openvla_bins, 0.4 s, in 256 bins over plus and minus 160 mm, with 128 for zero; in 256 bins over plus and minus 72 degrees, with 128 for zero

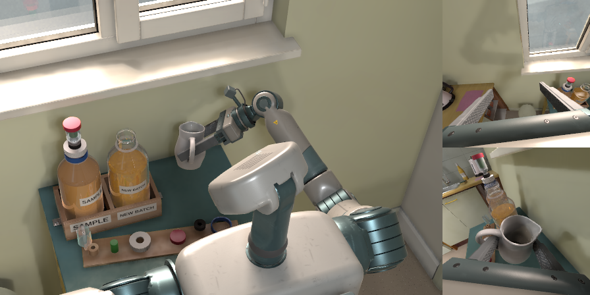R -98 3 1974, -85 45 29, 9 -42 90, 83. L -556 -17 1337, -45 -10 89, 86 -29 41, 128. Base. Camera 1598, 5 -69 -72

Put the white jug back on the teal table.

142 133 189 155 124 122 139 128 128 128 128 128 128 255 128 128 128
